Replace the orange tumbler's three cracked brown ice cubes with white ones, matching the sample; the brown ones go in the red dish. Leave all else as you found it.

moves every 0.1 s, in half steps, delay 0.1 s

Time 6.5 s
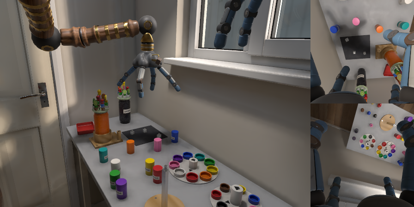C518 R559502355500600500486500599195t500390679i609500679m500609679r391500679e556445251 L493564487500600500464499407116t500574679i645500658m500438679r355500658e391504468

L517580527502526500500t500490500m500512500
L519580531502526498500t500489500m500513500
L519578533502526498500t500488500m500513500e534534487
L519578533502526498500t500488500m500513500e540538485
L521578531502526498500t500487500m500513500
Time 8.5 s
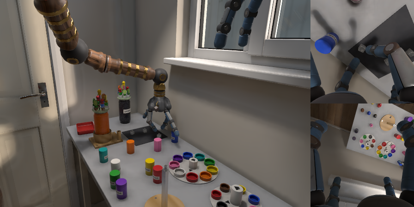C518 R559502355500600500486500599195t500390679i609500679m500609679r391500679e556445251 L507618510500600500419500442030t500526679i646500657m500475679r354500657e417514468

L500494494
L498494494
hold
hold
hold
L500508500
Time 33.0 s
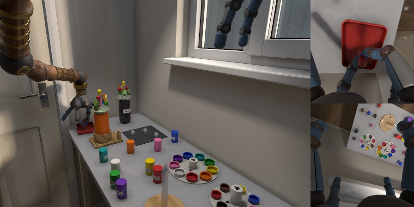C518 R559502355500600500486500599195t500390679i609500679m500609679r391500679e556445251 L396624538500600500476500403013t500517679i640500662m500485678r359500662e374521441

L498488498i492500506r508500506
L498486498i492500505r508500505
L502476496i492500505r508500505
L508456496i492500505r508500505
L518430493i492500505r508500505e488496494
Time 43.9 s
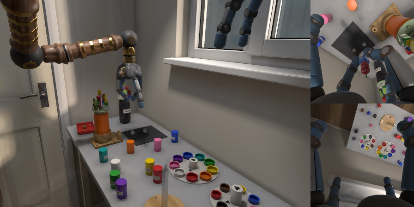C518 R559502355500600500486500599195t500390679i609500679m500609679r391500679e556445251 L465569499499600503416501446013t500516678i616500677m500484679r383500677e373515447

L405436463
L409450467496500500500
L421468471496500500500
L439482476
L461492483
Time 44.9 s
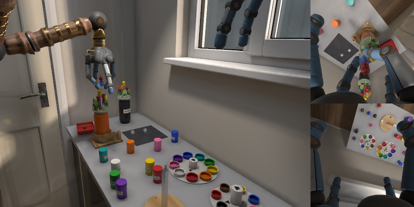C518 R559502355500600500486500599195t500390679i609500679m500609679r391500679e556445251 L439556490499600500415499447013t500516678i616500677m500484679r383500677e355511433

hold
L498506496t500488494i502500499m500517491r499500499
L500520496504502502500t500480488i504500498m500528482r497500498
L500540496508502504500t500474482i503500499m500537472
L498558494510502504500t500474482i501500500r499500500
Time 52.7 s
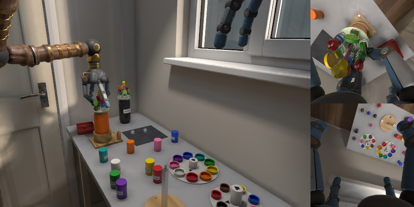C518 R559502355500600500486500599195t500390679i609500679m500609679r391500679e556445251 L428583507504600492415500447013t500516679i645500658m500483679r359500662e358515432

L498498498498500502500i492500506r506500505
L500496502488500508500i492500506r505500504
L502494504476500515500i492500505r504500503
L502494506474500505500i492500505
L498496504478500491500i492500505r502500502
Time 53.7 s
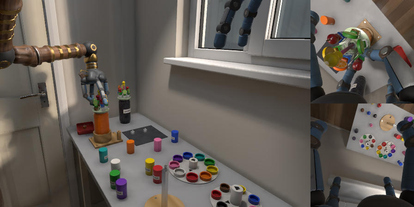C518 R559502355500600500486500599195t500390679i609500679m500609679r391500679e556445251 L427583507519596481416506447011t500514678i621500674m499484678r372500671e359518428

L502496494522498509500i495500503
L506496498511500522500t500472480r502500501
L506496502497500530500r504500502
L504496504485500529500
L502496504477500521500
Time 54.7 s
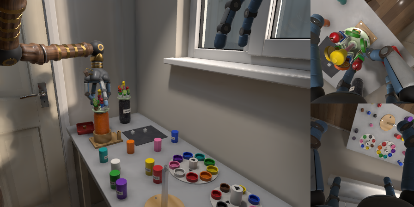C518 R559502355500600500486500599195t500390679i609500679m500609679r391500679e556445251 L428583508509596474415494448011t500514678i616500677m500484678r382500676e362515437

L490496492525496479500
L496494492526498493500
L502494494522498509500
L506496498511500522500
L506496500501500528500
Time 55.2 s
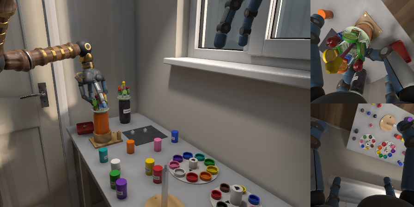C518 R559502354500600500486500599195t500390679i609500679m500609679r391500679e556445251 L427582507516599494416510447011t500514678i616500677m500484678r384500677e359520425

L504494502497500520500
L500496498
hold
hold
hold
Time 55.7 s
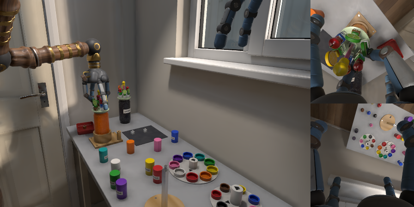C518 R559502355500600500486500599195t500390679i609500679m500609679r391500679e556445251 L428582507504600492415500447011t500514678i616500677m500484678r384500677e360518430

hold
hold
L500496502488500508500
L502496504476500515500
L502496506474500507500
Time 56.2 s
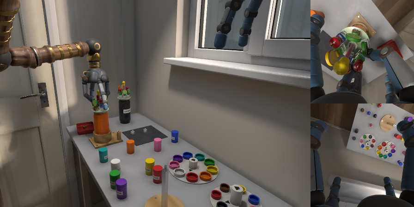C518 R559502355500600500486500599195t500390679i609500679m500609679r391500679e556445251 L428582507500599486415493447011t500514678i616500677m500484678r384500677e363515438

L498498502478500493500
L492498498489498478500
L490496494503498468500
L488496490515496469500
L492496490525496479500
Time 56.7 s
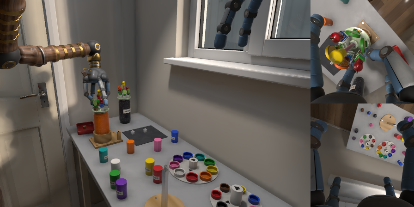C518 R559502355500600500486500599195t500390679i609500679m500609679r391500679e556445251 L427582508515596476415501447011t500514678i616500677m500484678r384500677e362518432

L498498492528498495500
L502498494522498509500
L504496500505500518500e509496520
L504494504491502522500
L502496504491500516500
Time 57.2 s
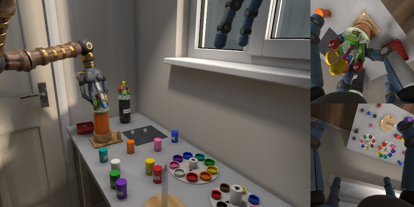C518 R559502354500600500486500599195t500390679i609500679m500609679r391500679e556445251 L427581507512599491415506447011t500514678i616500677m500484678r384500677e361519429

hold
hold
hold
hold
hold
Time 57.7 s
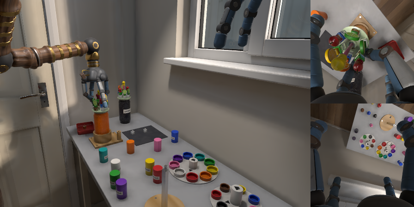C518 R559502355500600500486500599195t500390679i609500679m500609679r391500679e556445251 L427581508507599488415500447011t500514678i616500677m500484678r384500677e361519431

L502500500
hold
Lt500473481m501542466
L498498496
hold
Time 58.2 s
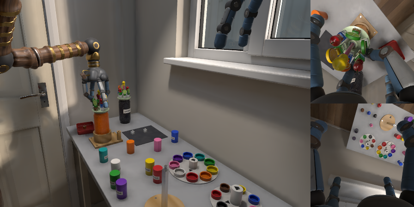C518 R559502355500600500486500599195t500390679i609500679m500609679r391500679e556445251 L428581508507599488415500447011t500514678i616500677m500484678r384500677e362519431

hold
L498496502t500477485i499500500m500536473r501500501
L496492506t500483489m500529480
L492478510t500486492m500525485
L488458512t500488493m501521487r501500500
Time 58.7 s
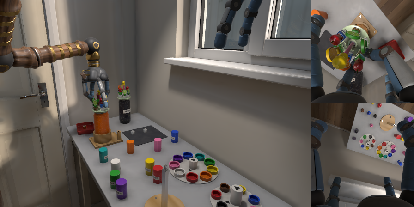C518 R559502355500600500486500599195t500390679i609500679m500609679r391500679e556445251 L427580509507599488415500447011t500515678i614500677m500484678r385500677e361518433

L492426508t500489494m501519489
L494398502t500490494i501500500m501517490
L494386502500490500500t500491495m500516491
L486388508502480502500m500514492r499500500
L467406529502472502500t500491495
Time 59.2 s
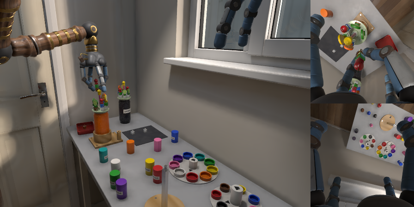C518 R559502355500600500486500599195t500390679i609500679m500609679r391500679e556445251 L426557511507599489418500442012t500516679i616500677m500484678r386500677e357509439

L448430550502466502500t500492496m500513493e495470526
L434466564502462502500
L430504566502462502500
L440544556504464504500m500512494
L453576544504464506500
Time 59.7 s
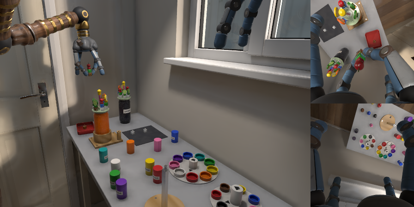C518 R559502355500600500486500599195t500390679i609500679m500609679r391500679e556445251 L410547527508599494442499419013t500517679i616500677m500484678r384500677e356504443

L469596527504462506500
L482604515504462506500
L490610506504462506500e533554477
L494612500504462506500e537556475
L498610498504464506500e537552477
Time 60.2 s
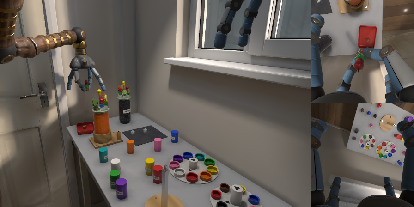C518 R559502355500600500486500599195t500390679i609500679m500609679r391500679e556445251 L404575533505600497474499403013t500517679i616500677m500484678r384500677e363516438

L500610496504464506500
L502610496502464506500
L502606496502464506500
L502592496502472504500
L500574496502482502500
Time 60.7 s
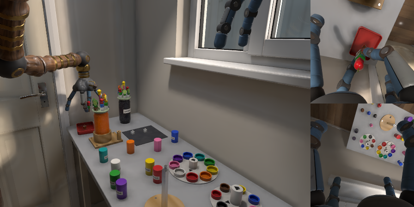C518 R559502355500600500486500599195t500390679i609500679m500609679r391500679e556445251 L404604533501600499508499400013t500517679i616500677m500484678r385500677e373525435

L500550496502492502500
L498530496
hold
L500502498502500500500
hold
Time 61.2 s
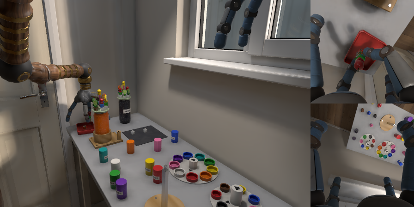C518 R559502355500600500486500599195t500390679i609500679m500609679r391500679e556445251 L404614533500600499514500401013t500517679i616500677m500484678r385500677e376527434

hold
L498506498
L498516498500500498500
L496528500500500496500
L496538500502500496500
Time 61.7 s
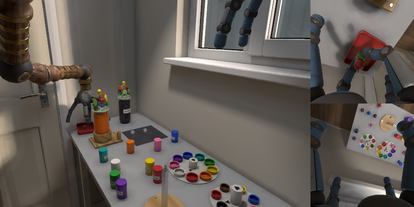C518 R559502355500600500486500599195t500390679i609500679m500609679r391500679e556445251 L404617534501600500514500401013t500517679i616500677m500484678r385500677e377527435

L498542500
L498536498
L498524498
L498514498
L498506498
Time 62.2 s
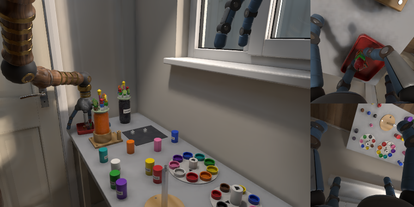C518 R559502355500600500486500599195t500390679i609500679m500609679r391500679e556445251 L404627534502600500514500401013t500517679i616500677m500484678r385500677e379528436

L498502498
L498500498
hold
hold
hold
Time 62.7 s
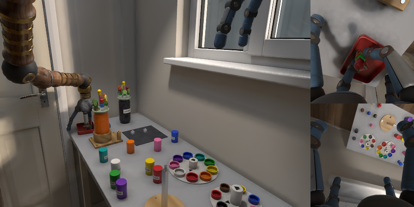C518 R559502355500600500486500599195t500390679i609500679m500609679r391500679e556445251 L404628534502600500514500401013t500517679i616500677m500484678r385500677e379528436

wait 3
Lt500496498m500506497
Lt500499500m500501500
L498498498t500501500m500499500
Lt500502500m500498500
Lt500502499m500498499
Lt500503499m500497499
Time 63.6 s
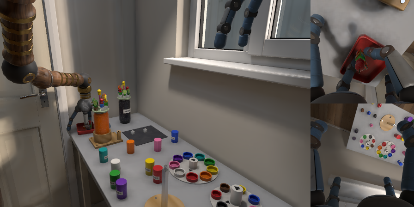C518 R559502355500600500486500599195t500390679i609500679m500609679r391500679e556445251 L404628534502600500514500401018t500519679i616500677m500482679r385500677e379528436

Lt500504500i513500493m500496500r487500493
Lt500503500i517500491r483500491
Li517500490r479500487
Li516500489r484500489
L500492498i514500489m500499500r487500490
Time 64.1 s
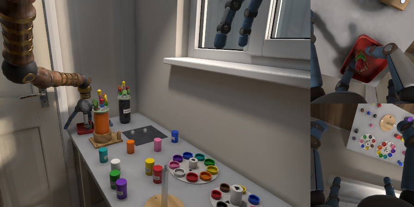C518 R559502355500600500486500599195t500390679i609500679m500609679r391500679e556445251 L404628534502600500514500401025t500523679i634500667m500478679r364500665e379528436

L500484498500502502500i511500491r491500493
L502478498
L506480498500502502500
L506486498r499500499e508500506
Li501500499
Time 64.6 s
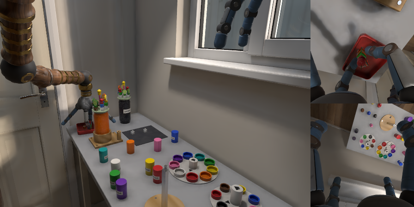C518 R559502355500600500486500599195t500390679i609500679m500609679r391500679e556445251 L405624534500600500512500401026t500523679i645500658m500477679r354500658e379528436

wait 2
Lr498500498
Lt500495500m500505500
Lr498500498
Lt500495500m500505500
Lt500495500m500505500r498500498
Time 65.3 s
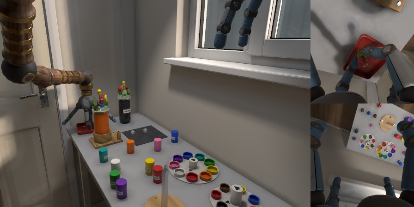C518 R559502355500600500486500599195t500390679i609500679m500609679r391500679e556445251 L405624534500600500512500401018t500518679i646500657m500481679r356500659e379528436

Lt500495500m500505500
Lt500498499i500500501m500504498r498500498
L498498498t500496497i496500503m500508495r501500500
Lt500493495i492500506m500511493r505500504
L498496498i492500506m500510494r508500506
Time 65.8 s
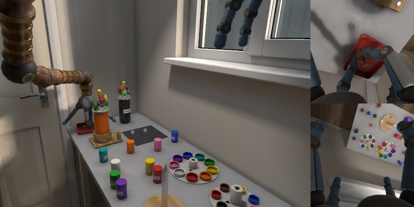C518 R559502355500600500486500599195t500390679i609500679m500609679r391500679e556445251 L405624534500600500512500401014t500517679i644500659m500483679r359500662e379528436

L498494498t500492496i492500506m500510495r506500505
L498490498i492500506r504500503
L498486498i492500505r502500501
L502478504i492500505m500511494
L510470514i492500505r502500501
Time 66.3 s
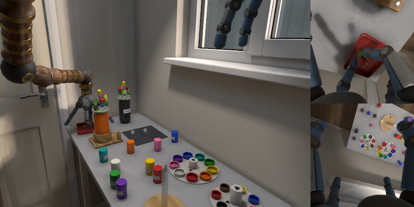C518 R559502355500600500486500599195t500390679i609500679m500609679r391500679e556445251 L405622534500600500512500401013t500516679i631500668m500483679r370500670e378528436

L525464527i493500504r504500503
L543466541i493500504r505500503
L565472534i493500504r504500502
L588478509i494500503r500500499
L603484481500502500500i494500503r501500500
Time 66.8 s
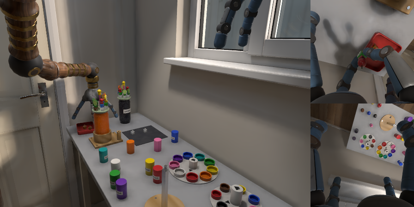C518 R559502355500600500486500599195t500390679i609500679m500609679r391500679e556445251 L417614542500600500512500401013t500516679i621500674m500483679r376500673e384524446

L605490461500506500500r504500502e536522495
L597494453500520498500r507500503
L585498455500544498500
L575500460500558500500r505500502
L573500462500562500500
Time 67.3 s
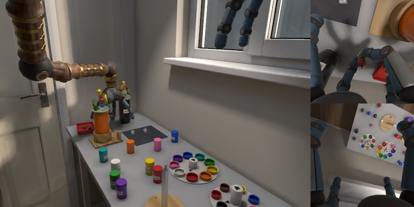C518 R559502354500600500486500599195t500390679i609500679m500609679r391500679e556445251 L444612532500600500489500401013t500516679i616500677m500483679r382500676e389527445

L575500462500562498500
L573502464500562498500
L565504468500554500500
L555504474498544500500
L543504481498530498500
